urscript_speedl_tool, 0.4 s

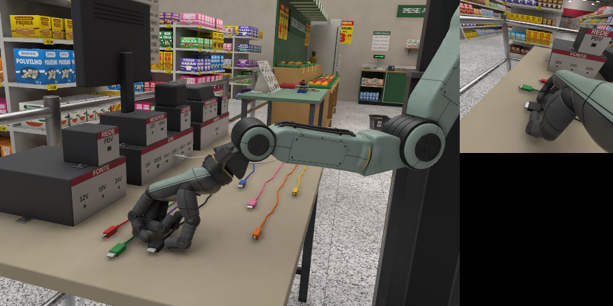R -118 340 611, -20 88 -42, -93 -3 37, 15, tips 23 32 129, 23 81 130, 7 53 90, -14 48 79. Base. Camera 341, 1 25 97, 100 -4 0

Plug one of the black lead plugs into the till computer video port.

speedl(in_tool([0.000, 0.000, 0.000, 0.00, 0.00, 0.00]), a=5)
rq_move(221)
set_thumb([0.000, 0.000, 0.000])
set_index([0.000, 0.000, 0.000])
set_middle([0.000, 0.000, 0.000])
set_ring([0.000, 0.001, 0.003])
set_base([0.000, 0.000, 0.000])
